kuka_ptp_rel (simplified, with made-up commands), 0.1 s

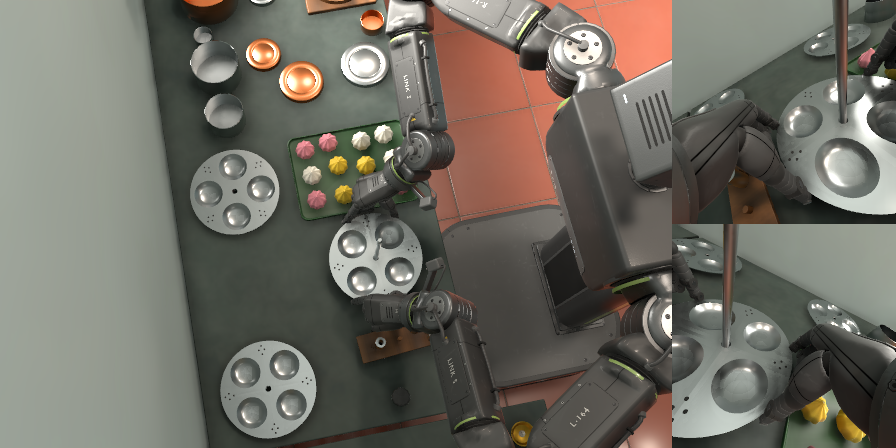R joints 78 54 -108 137 24 -69 112, 412 -108 38, 3 30 -95, 99 -11 -1, 55, tips 7 -6 104, 10 87 104, 5 36 58, -8 34 51, -18 33 46. L joints 92 38 -120 129 28 -56 116, 429 39 38, -4 -31 -95, -99 10 1, 56, tips 9 9 103, 10 -84 105, 5 -36 58, -8 -34 51, -18 -34 46. Torso joints 672. Base. Camera 553 270 1402, -5 -27 -96, -98 20 0

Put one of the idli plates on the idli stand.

R: PTP_REL {A1 -0.20, A2 1.41, A3 -0.13, A4 0.31, A5 -0.35, A6 1.18, A7 -0.30}
R: GRIP(51.5)
R: SET_thumb({thumb_x 0.0, thumb_y -3.9, thumb_z 0.0})
R: SET_index({index_x 0.1, index_y 1.5, index_z -0.5})
R: SET_middle({middle_x 0.0, middle_y 0.0, middle_z 2.0})
R: SET_ring({ring_x 0.2, ring_y 0.7, ring_z 1.3})
L: PTP_REL {A1 0.02, A2 0.81, A3 -0.22, A4 0.01, A5 -0.18, A6 0.58, A7 -0.47}
L: GRIP(51.8)
L: SET_thumb({thumb_x -0.9, thumb_y 2.0, thumb_z -1.0})
L: SET_index({index_x -0.5, index_y -2.8, index_z -1.6})
L: SET_middle({middle_x 0.0, middle_y 0.0, middle_z 2.0})
L: SET_ring({ring_x 0.0, ring_y 0.0, ring_z 1.0})
L: SET_little({little_x 0.0, little_y 1.0, little_z 1.0})
